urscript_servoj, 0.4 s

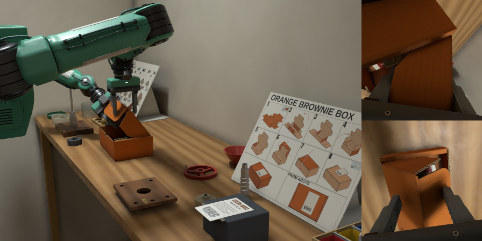R joints 104 1 -107 92 -76 72 -2, 501 124 172, 0 2 -100, -100 2 0, 64. L joints 91 73 -118 119 -64 15 -92, 528 242 113, 40 -72 -57, 81 -2 59, 67. Torso joints 713. Base. Camera -32 -1345 521, 45 86 -24, 88 -47 -3
servoj([1.8169, 0.0123, -1.8686, 1.6057, -1.3225, 1.2596, -0.0311]) # right
rq_move(106) # right
servoj([1.5872, 1.2792, -2.0556, 2.0768, -1.1119, 0.2698, -1.6034]) # left
rq_move(100) # left
set_torso([0.713])
set_base([0.000, 0.000, 0.0000])

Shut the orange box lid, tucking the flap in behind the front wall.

servoj([1.8349, -0.0032, -1.9245, 1.6427, -1.4556, 1.1942, 0.0525]) # right
rq_move(156) # right
servoj([1.5913, 1.2790, -2.0550, 2.0749, -1.1074, 0.2812, -1.5980]) # left
rq_move(107) # left
set_base([0.000, 0.000, -0.0001])
